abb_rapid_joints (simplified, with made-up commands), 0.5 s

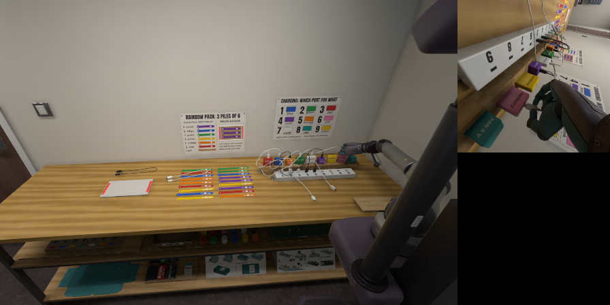R joints 52 100 95 47 135 -52 33, 782 -192 121, 86 0 -50, -8 99 -13, 1, tips 17 35 106, 18 59 108, 7 45 63, -10 43 56, -22 42 51. Torso joints 720. Base. Camera -382 535 823, 85 1 -52, 0 -100 0
MoveAbsJ [52.3,100.3,95.1,47.5,134.6,-52.2,33.1], v10, fine, tool0;
g_MoveTo 1.5;
Set_thumb [17.0,35.2,106.0];
Set_index [18.1,58.7,108.5];
Set_middle [6.7,44.6,62.7];
Set_ring [-10.0,43.1,55.8];
Set_little [-22.0,42.0,51.1];
Set_torso [719.5];
Set_base [0.0,0.0,0.0];

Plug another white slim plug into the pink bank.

MoveAbsJ [48.9,104.3,102.0,35.9,142.8,-61.8,30.2], v100, fine, tool0;
g_MoveTo 0.0;
Set_thumb [19.7,51.7,95.3];
Set_index [22.7,40.6,95.6];
Set_ring [-10.1,43.3,55.6];
Set_little [-21.6,42.1,51.2];
Set_base [0.1,0.0,0.0];
